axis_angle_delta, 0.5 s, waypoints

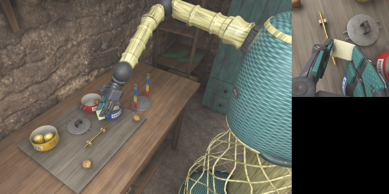R 763 -71 141, 41 25 -88, 49 -87 -1, 38. Base. Camera 534 633 824, 2 -77 -63, -100 -6 4

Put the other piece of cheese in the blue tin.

position: 0.3 -10.3 -1.7; rotation: -0.02 0.04 -1.00 7.2; gripper: 3.7
base: 0.0 0.0 0.0
